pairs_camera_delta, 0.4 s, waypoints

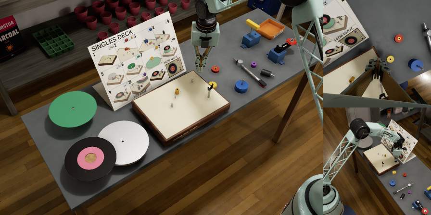R 189 -197 1587, -2 65 76, 100 4 -1, 0. Camera 1207, 1 -64 -76

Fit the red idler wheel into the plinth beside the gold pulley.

position x=+68 y=-34 z=+75 rotation rx=+0.9 ry=+0.4 rz=-0.3 grip=+46
